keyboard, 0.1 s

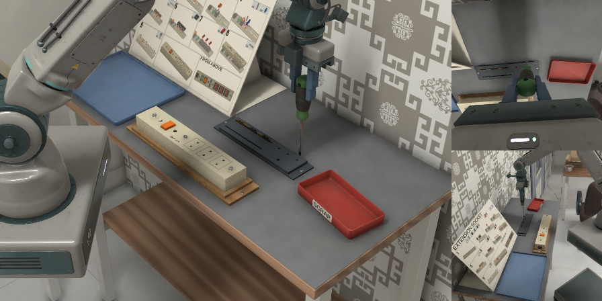R 148 775 1231, 0 100 0, 66 0 -75, 32. Base. Camera 951, -1 60 80, 100 1 0

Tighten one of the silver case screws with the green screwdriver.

> x2
